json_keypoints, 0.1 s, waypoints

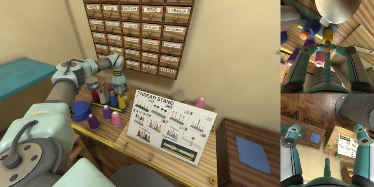R 336 -337 1405, 0 0 -100, 0 100 0, 142, tips 0 -82 147, 71 41 147, -71 41 147. L 541 527 1005, -2 1 -100, 96 -26 -2, 12, tips 0 14 145, 12 -7 145, -12 -6 146. Base. Camera 96 49 1536, 63 43 -65, 57 -82 0
{"right": {"points": [336.2, -337.3, 1525.2, 335.8, -418.4, 1405.3, 335.9, -256.3, 1405.1], "thumb": [0.0, -81.8, 146.7], "index": [70.7, 40.8, 146.7], "middle": [-70.7, 40.8, 146.7]}, "left": {"points": [542.7, 526.5, 1124.7, 556.0, 523.1, 1004.4, 525.5, 531.4, 1005.0], "thumb": [0.0, 14.0, 145.3], "index": [11.7, -7.0, 145.3], "middle": [-12.3, -6.3, 145.5]}, "base": [0.0, 0.0, 0.000]}

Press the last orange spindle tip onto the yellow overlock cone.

{"right": {"points": [336.2, -338.0, 1525.0, 335.8, -419.1, 1405.0, 335.9, -257.0, 1405.0], "middle": [-70.7, 40.8, 146.8]}, "left": {"points": [543.1, 526.0, 1120.1, 550.6, 524.4, 1000.0, 531.3, 529.8, 1000.4], "thumb": [0.0, -4.6, 134.9], "index": [-11.9, 6.4, 128.3], "middle": [12.2, 6.9, 128.2]}, "base": [0.4, -0.2, 0.001]}
